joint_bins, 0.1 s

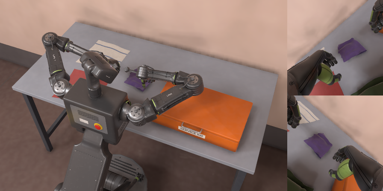R joints 113 45 -103 138 65 -78 93, 388 -112 142, 1 4 -100, 100 9 1, 37, tips 15 21 124, 21 72 125, 4 72 125, -12 73 121, -27 75 109. L joints 114 44 -105 138 65 -76 94, 389 99 143, 1 -5 -100, -100 9 -1, 36, tips 15 -21 124, 21 -72 125, 4 -73 125, -12 -73 121, -28 -75 109. Torso joints 334. Base. Camera -870 -698 1562, 61 29 -74, 41 -91 -2

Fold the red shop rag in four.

128 129 128 128 128 129 127 97 128 128 128 128 128 128 128 128 128 128 128 128 128 128 128 128 127 128 127 128 128 128 97 128 128 128 128 128 128 128 128 128 128 128 128 128 128 128 128 125 144 128
